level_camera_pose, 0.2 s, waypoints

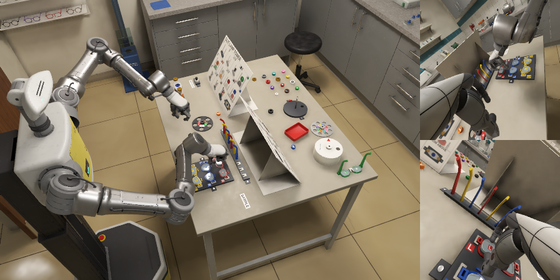R -42 1269 1001, 0 100 0, 95 0 32, 13, tips 16 31 122, 18 72 123, 7 48 69, -11 46 61. L -221 1146 1191, 0 100 -1, -90 0 44, 15, tips 16 -29 122, 18 -72 123, 7 -47 80, -11 -44 71. Base. Camera 1298, -5 74 67, 100 7 0
R489817500500600500595500532013t500500500i500500500m500500500r500500500 L445786548500600499410500544015t500500500i500500500m500500500r500500500 B500500500

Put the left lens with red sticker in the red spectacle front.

R490818500500600500595500532000t500503499i501496499 Li500501500
